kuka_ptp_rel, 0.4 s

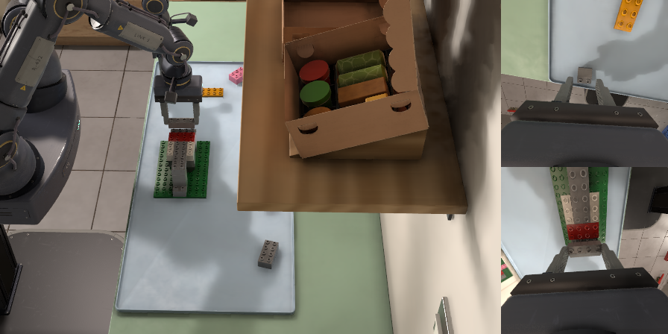R joints -52 56 -26 91 7 48 119, 435 61 121, 0 0 -100, -100 -2 0, 62. L joints 12 30 -16 120 -26 24 5, 358 339 56, 0 0 -100, 12 -99 0, 43. Torso joints 531. Base. Camera 646 -1363 1449, -2 69 -72, 100 2 -1

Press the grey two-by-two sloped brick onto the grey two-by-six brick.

R: PTP_REL {A1 0.50, A2 1.57, A3 0.25, A4 -0.12, A5 0.46, A6 -1.37, A7 0.25}
R: GRIP(52.6)
L: PTP_REL {A1 0.75, A2 3.19, A3 -0.36, A4 -0.33, A5 -0.49, A6 -2.98, A7 -0.01}
